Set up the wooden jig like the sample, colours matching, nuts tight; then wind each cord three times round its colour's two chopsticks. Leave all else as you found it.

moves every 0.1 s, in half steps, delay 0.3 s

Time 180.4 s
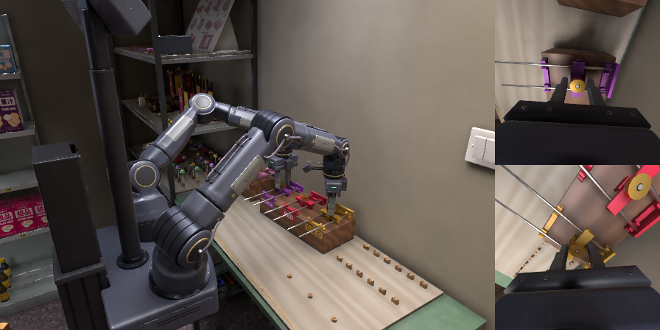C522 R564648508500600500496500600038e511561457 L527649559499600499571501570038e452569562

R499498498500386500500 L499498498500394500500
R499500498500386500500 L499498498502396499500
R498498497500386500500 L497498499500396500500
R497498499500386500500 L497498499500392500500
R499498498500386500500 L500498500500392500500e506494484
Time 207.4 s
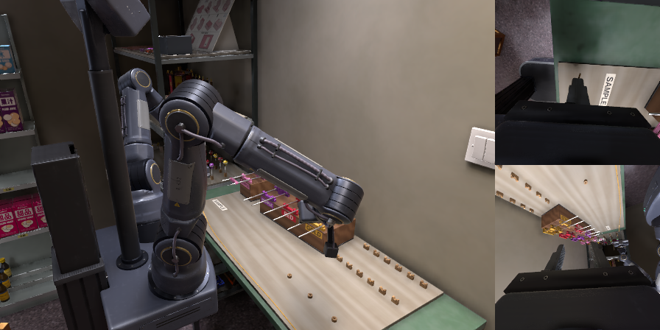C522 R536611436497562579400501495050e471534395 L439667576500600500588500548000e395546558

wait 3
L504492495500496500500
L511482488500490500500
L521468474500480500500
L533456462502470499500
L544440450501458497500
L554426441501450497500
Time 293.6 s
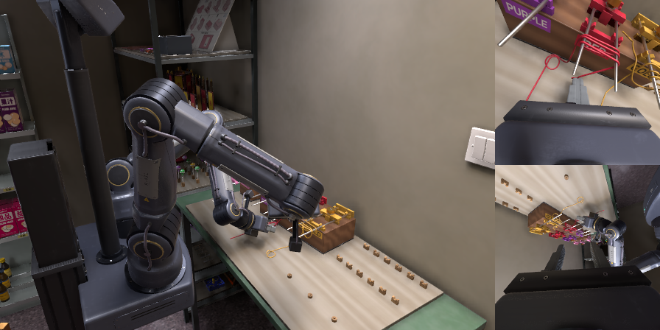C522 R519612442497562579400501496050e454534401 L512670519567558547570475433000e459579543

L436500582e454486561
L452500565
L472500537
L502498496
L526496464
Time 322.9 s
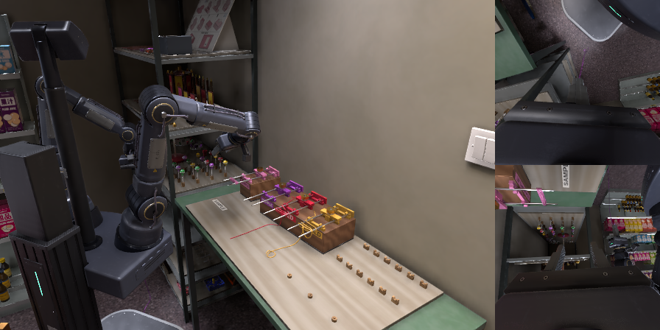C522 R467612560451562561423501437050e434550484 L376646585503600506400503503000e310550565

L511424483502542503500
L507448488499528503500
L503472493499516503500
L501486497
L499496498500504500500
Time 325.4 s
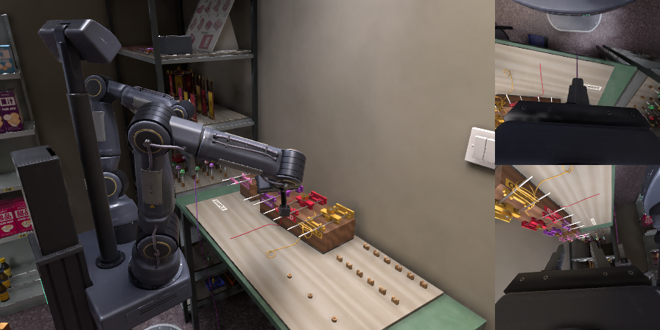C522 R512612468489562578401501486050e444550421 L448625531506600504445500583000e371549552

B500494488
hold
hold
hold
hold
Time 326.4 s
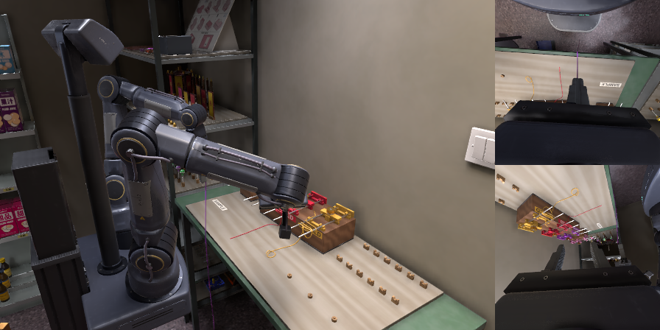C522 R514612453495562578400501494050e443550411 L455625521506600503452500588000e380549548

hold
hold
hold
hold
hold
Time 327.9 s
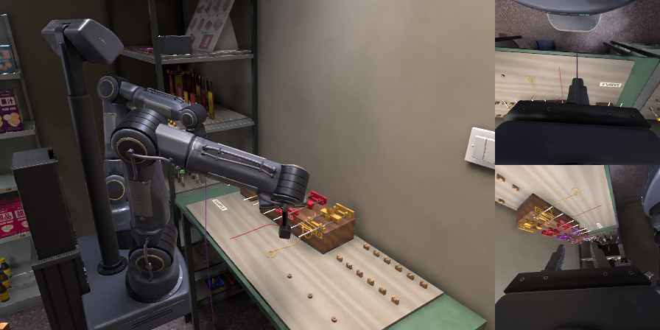C522 R514612453495562578400501494050e443550411 L455625521506600503452500588000e380549548

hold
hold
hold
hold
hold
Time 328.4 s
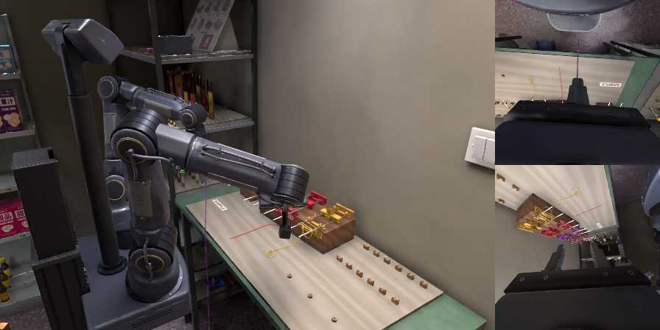C522 R514612453495562578400501494050e443550411 L455625521506600503452500588000e380549548

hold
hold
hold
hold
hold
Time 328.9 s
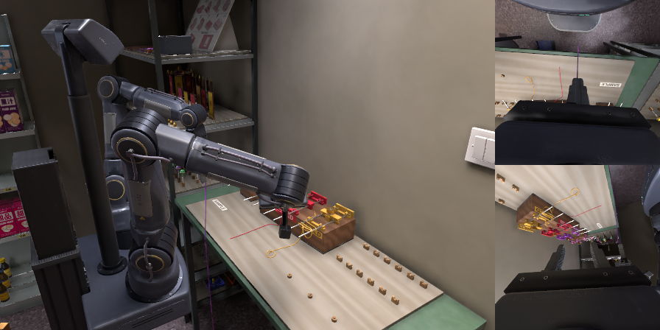C522 R514612453495562578400501494050e443550411 L455625521506600503452500588000e380549548

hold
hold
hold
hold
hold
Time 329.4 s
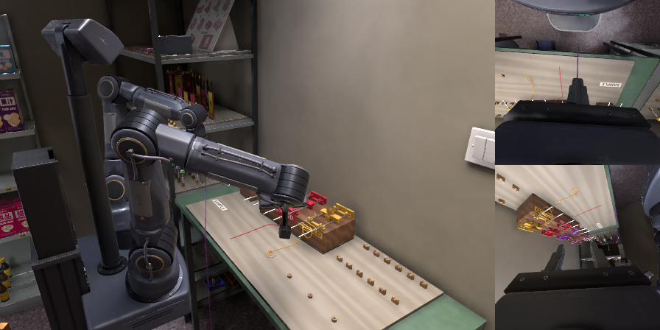C522 R514612453495562578400501494050e443550411 L455625521506600503452500588000e380549548

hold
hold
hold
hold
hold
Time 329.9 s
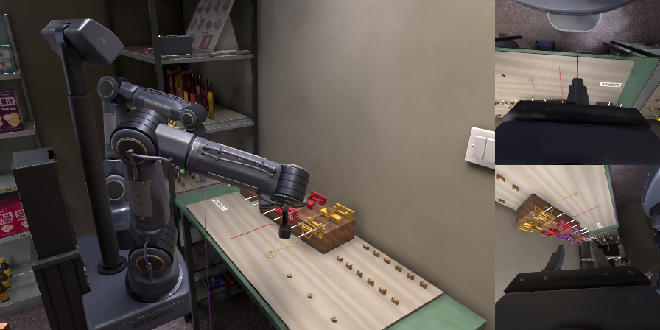C522 R514612453495562578400501494050e443550411 L455625521506600503452500588000e380549548

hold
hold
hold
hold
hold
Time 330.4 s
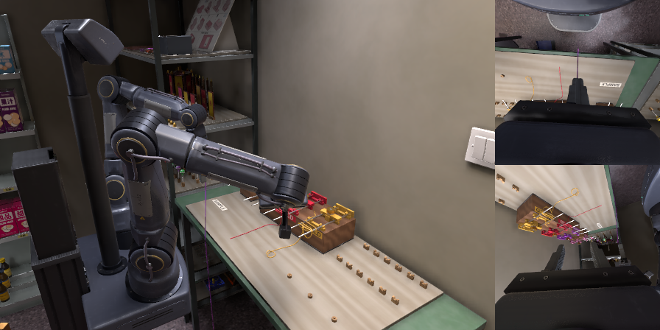C522 R514612453495562578400501494050e443550411 L455625521506600503452500588000e380549548

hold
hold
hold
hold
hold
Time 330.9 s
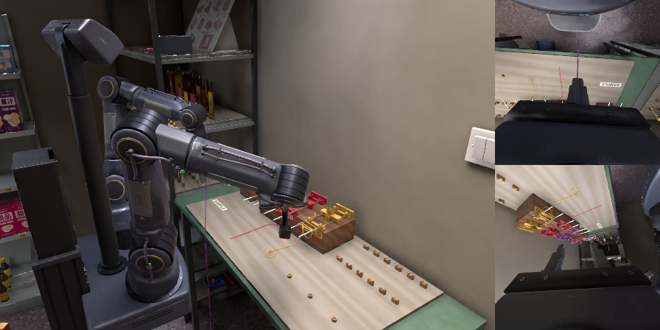C522 R514612453495562578400501494050e443550411 L455625521506600503452500588000e380549548

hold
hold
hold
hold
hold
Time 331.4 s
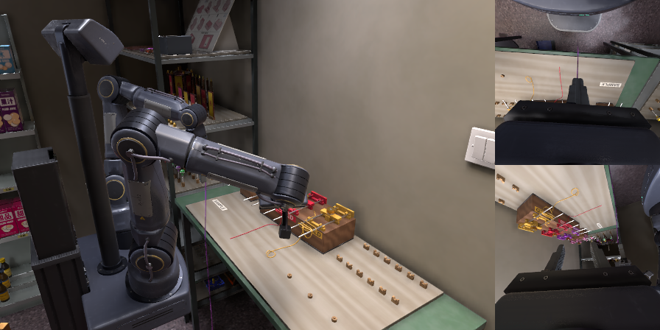C522 R514612453495562578400501494050e443550411 L455625521506600503452500588000e380549548

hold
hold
L498496501
L504486499502500496500
L512468500505500490500
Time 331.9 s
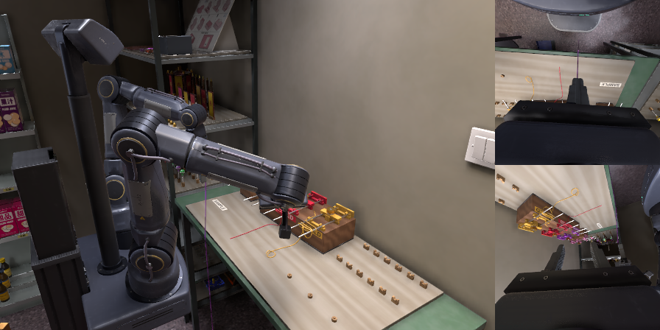C522 R514612453495562578400501494050e443550411 L455625521506600503452500588000e380549548

L526436500510500482500
L539408501514500474500
L550384501519500466500
L555370500521500462500
L558360501521500460500
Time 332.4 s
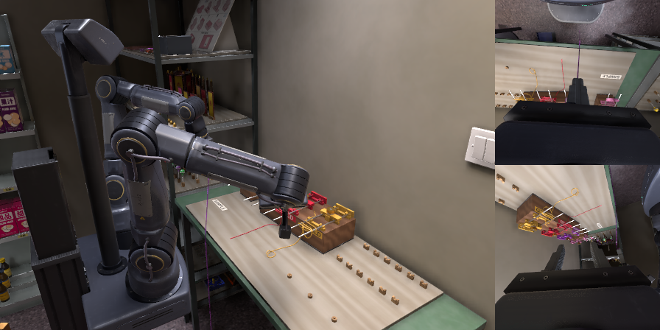C522 R514612453495562578400501494050e443550411 L462610521521597511452500588000e378549547

L560356501521502460500
L559358500521502460500
L559356500521500460500
L559358500521500460500
L558356501523500459500
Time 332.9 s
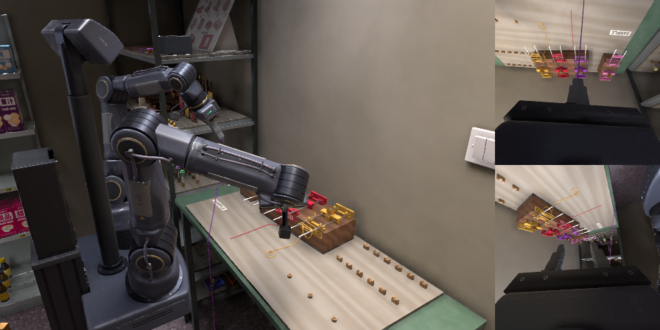C522 R514612453496562578400501494050e443550411 L476578521549583526453500588000e382548545

L559352500523500459500
L558352501523500459500
L559358502523502459500
L562358507522502457500
L574360521522504457500
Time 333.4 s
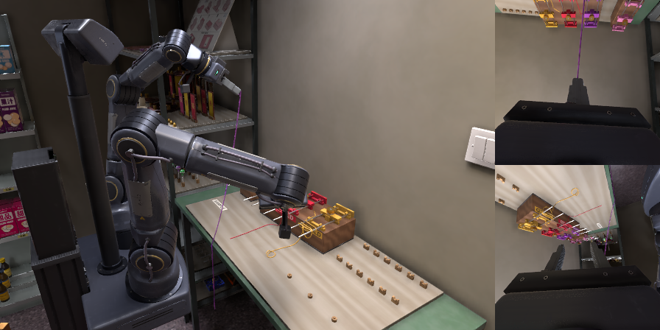C522 R514612453496562578400501494050e443550411 L491541521573555539453500588000e393548538

L582372535520506458500
L592384550521508460500
L594400560520508461500
L587428560515506469500
L570460552511506476500
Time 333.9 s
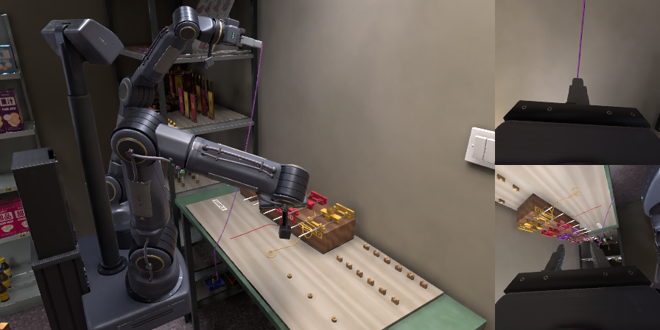C522 R514612453496562578400501494050e443550411 L510508527588520543456501590000e408550529

L546510534505504490500
L526558521501500502500
L504606507494498513500e452486555
L492634498488498522500e449488550
L484646494486496526500e453490538
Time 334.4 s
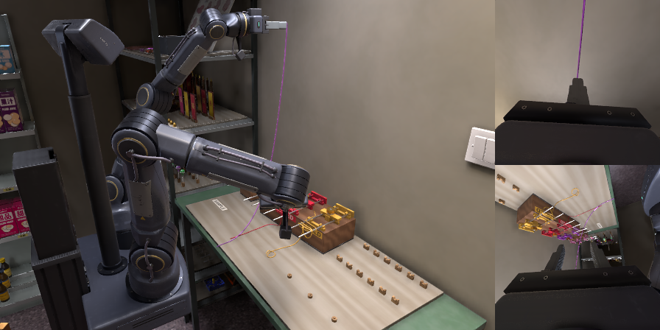C522 R514612453495562579400501494050e442550411 L526504538591504541459500591000e416553532

L486652493487494528500
L486652493489494527500
L485652491487494528500
L483650492489494527500
L484648494489494524500
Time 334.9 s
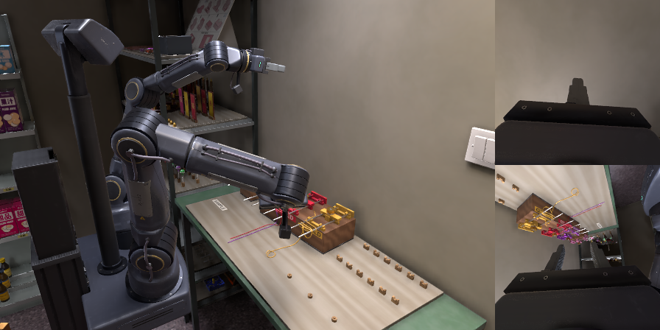C522 R514612453495562579400501494050e443550411 L523545537586529543455501589000e405551541

L484650494490494521500
L484646494490494518500
L484648494493494514500
L486646493495494510500e528510503
L487644494495494508500
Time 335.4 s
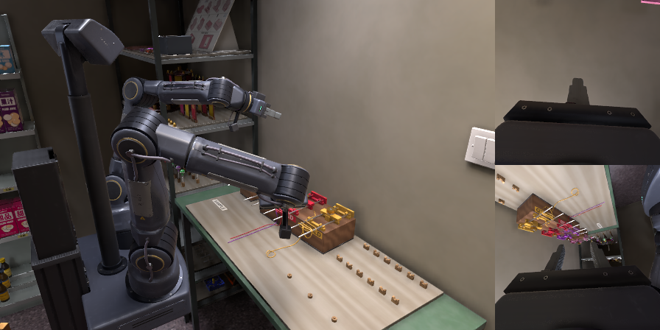C522 R514612453495562578400501494050e443550411 L520579535577546544450500587000e404551542

L487648494495494508500
L487646494495492508500
L485638495494494506500
L478622507496494505500
L466602522496496505500
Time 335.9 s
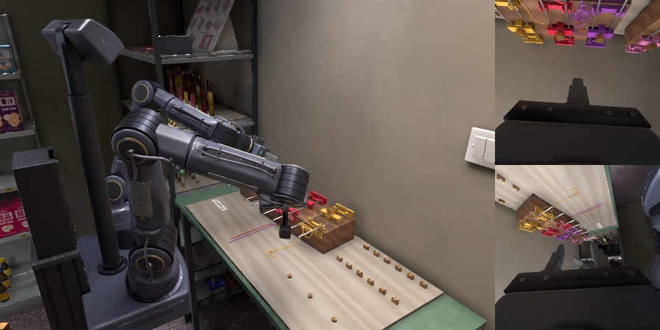C522 R514612453495562578400501494050e442550411 L518618534570554546445500584000e414554541

L448568546
L433542570498498501500
L425526580
L424530578
L435552557
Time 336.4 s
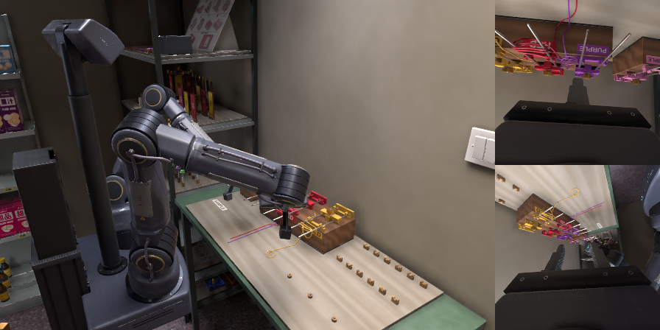C522 R514612453495562579400501494050e442550411 L508641542567557547443500582000e416556543

L445578533
L462596508
L475600490
L492588469
L512562452
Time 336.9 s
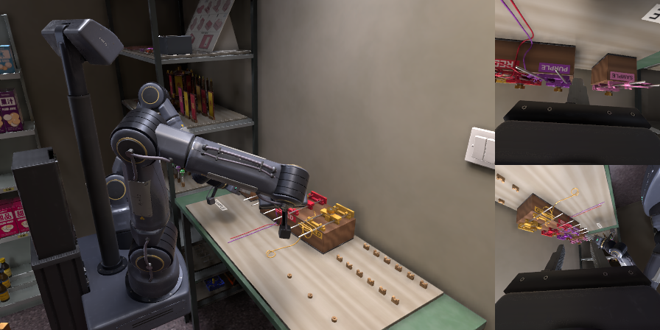C522 R514612453496562578400501494050e443550411 L492659554567557547442500582000e416558550

L536530431
L552510416
L560500409
L557498415
L545498433
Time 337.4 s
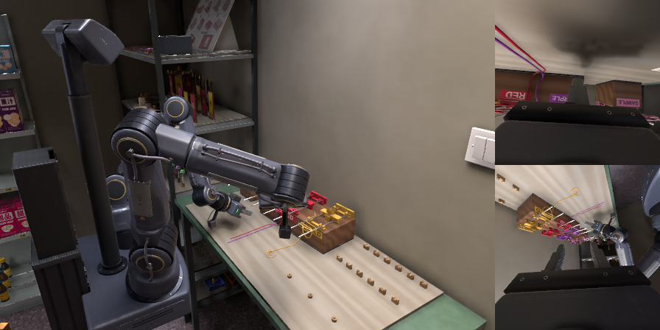C522 R514612453496562578400501494050e442550411 L498670540567557547442500582000e436569544

L528498458
L512498478
L505498492
hold
hold
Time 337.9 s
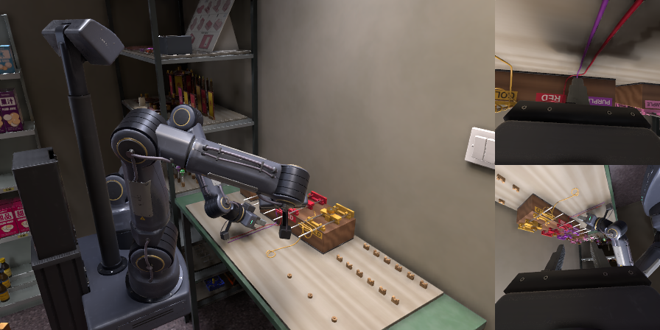C522 R514612453495562578400501494050e442550411 L509670526567557547442500582000e442573535

hold
hold
L497498502
L495498503
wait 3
L501484502
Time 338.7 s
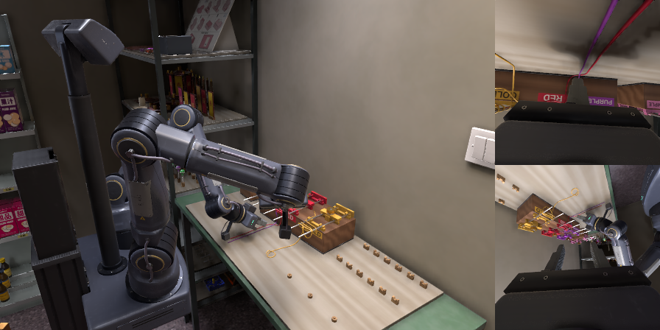C522 R514612453495562579400501494050e442550411 L509670526567557547442500582000e442573535

L508464505
L515432512
L519410519
L516400525
L506406534
L480434554
